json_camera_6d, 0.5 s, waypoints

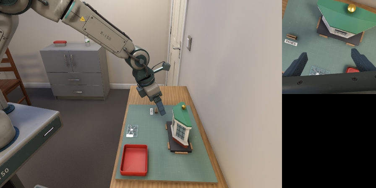R 64 44 681, 35 74 57, 34 47 -82, 97. Camera 554, -1 -86 -51
{"arm": {"position": [0.064, 0.044, 0.681], "rotation": [0.871, -0.484, 0.085, 0.340, 0.468, -0.816], "gripper": 0.097}}

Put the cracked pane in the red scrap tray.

{"arm": {"position": [-0.050, 0.124, 0.751], "rotation": [0.953, -0.243, -0.179, -0.035, 0.499, -0.866], "gripper": 0.096}}
